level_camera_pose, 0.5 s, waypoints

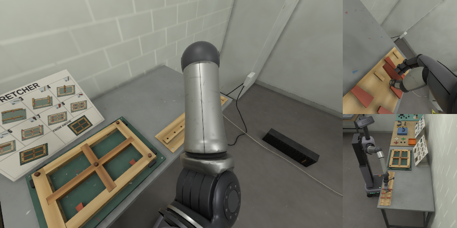R 198 519 601, 0 100 0, 70 0 72, 16, tips 13 25 104, 20 53 105, 6 54 105, -8 36 47. Base. Head -56 48. Camera 588, 0 75 67, 100 0 0
R549630400500600500570500572016t500500500i500500500m500500500r500500500 B500500500 E500500

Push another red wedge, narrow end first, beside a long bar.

R506630377509599490567501574001t500508498i500497499m500496499
